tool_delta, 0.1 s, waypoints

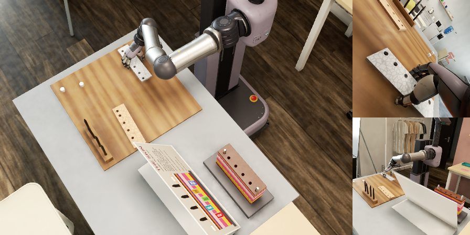R -221 1556 1053, 0 100 -1, -83 0 -56, 63, tips 12 1 105, 18 77 106, 3 77 105, -11 77 102. Base. Camera 1576, -2 90 45, 100 2 0

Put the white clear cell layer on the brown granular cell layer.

R499500501499499499474t500510500i500490500m500490500r500490500 B500500500
